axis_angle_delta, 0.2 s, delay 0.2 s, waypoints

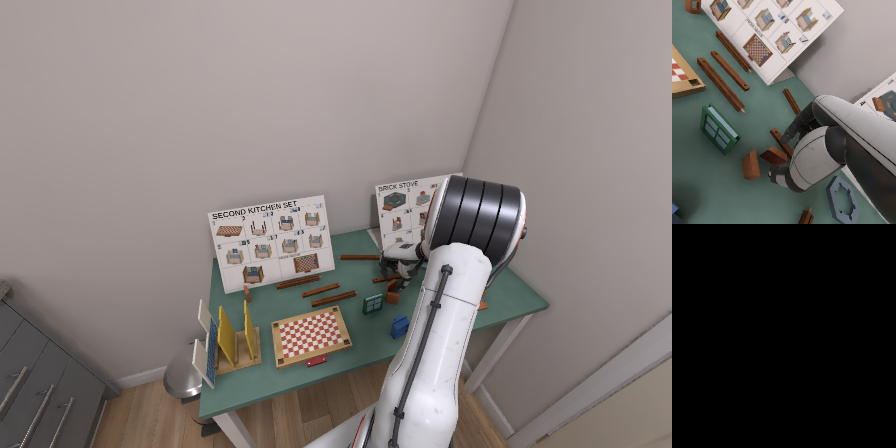R 492 -356 59, 0 0 -100, 98 18 0, 27, tips 21 33 177, 22 100 178, 9 62 105, -14 57 94, -30 56 84. Base. Camera 18 115 797, 71 -36 -61, -45 -89 0

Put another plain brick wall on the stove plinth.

position: 0.0 0.0 -0.6; rotation: -0.21 -0.13 -0.97 0.6; gripper: 2.6; thumb: 0.0 0.0 0.0; index: 0.0 0.0 0.0; middle: 0.0 0.0 -0.1; little: 0.0 0.0 0.0
base: 0.0 -0.1 0.0
